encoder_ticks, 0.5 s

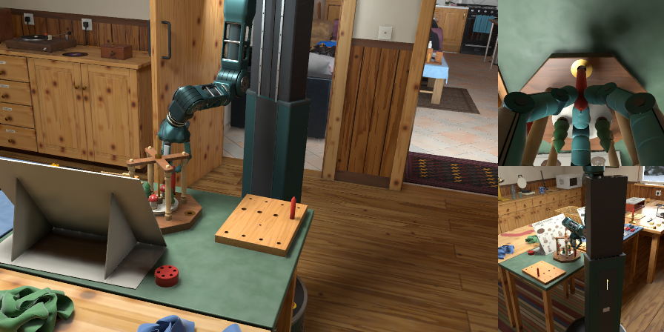R joints -22 -1 98 -38 -106 -76, 364 46 893, 5 3 -100, -2 100 3, 8, tips 0 -12 151, 11 6 151, -11 6 151. Torso joints 835. Base. Camera 1148 1248 1502, -62 -68 -38, -75 66 5
1796,2037,3165,1612,837,1181,8,0,-12,151,11,6,151,-11,6,151,835,0,0,2048

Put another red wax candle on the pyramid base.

1796,2036,3142,1617,856,1197,0,0,1,145,-6,-3,141,6,-3,141,835,0,0,2048
